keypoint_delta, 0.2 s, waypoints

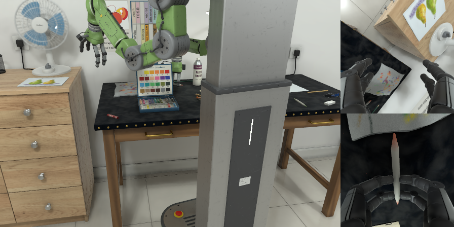R 29 482 1549, -5 100 1, 7 0 100, 8, tips 18 -13 129, 18 11 129, -18 11 130, -18 -12 130. L -377 262 1330, -26 90 36, -69 -44 58, 112, tips 18 64 147, 18 -64 147, -18 -64 147, -18 64 147. Base. Camera 506, 0 39 92, 100 0 0

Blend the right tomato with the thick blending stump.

R517479499477497511483498495t500507496i500488493m500486492r500515492 L501499499503502498496499503t500500500i500500500m500501500r500500500 B500500500
